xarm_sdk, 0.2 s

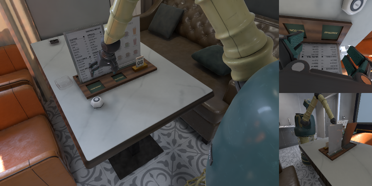R 739 -414 140, 41 -22 -89, 75 64 19, 112. Base. Camera 322 327 718, 21 -72 -67, -97 -25 -2
arm.set_servo_cartesian([738.8, -414.2, 139.8, 168.1, 25.2, 125.4])
arm.set_gripper_position(850)
base.move(0.0, 0.0, 0.0)

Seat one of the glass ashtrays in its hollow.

arm.set_servo_cartesian([738.1, -414.3, 140.3, 168.0, 25.2, 125.3])
base.move(36.4, 1.4, 4.7)
